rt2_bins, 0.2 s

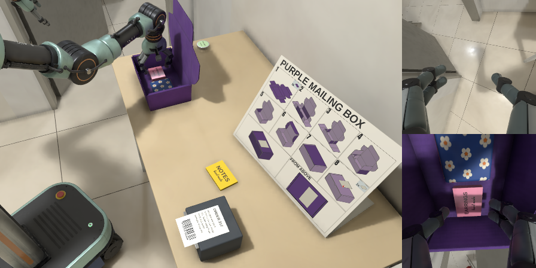R 644 -125 848, 7 16 -98, -87 48 1, 67, tips 0 -43 145, 12 42 146, -12 41 146. L 516 428 923, 49 27 -83, -19 -90 -40, 78, tips 0 48 145, 12 -47 147, -12 -47 146. Base. Camera -2 -921 1623, 49 43 -76, 65 -76 -1

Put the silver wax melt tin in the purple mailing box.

0 121 133 160 128 128 128 117 128 128 128 128 128 128 128 128 128 148 155 126 118 161 118 91 128 128 128 128 128 128 128 128 128 128 128 128
